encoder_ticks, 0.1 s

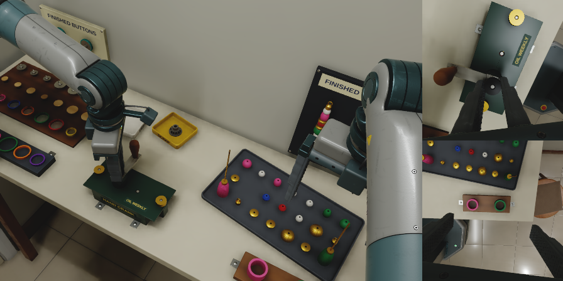R joints 143 58 -115 86 -64 113 -153, 523 -474 292, 0 0 -100, 0 -100 0, 128. L joints 118 13 -101 108 115 -78 35, 483 -30 93, 0 0 -100, -82 -57 0, 26. Torso joints 559. Camera 136 -456 822, 57 31 -76, 55 -83 7
3676,2703,741,3022,1316,3333,309,128,3390,2195,900,3276,3356,1157,2442,26,559

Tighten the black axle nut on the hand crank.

3675,2705,740,3024,1316,3332,309,128,3345,2199,953,3274,3323,1106,2067,0,560
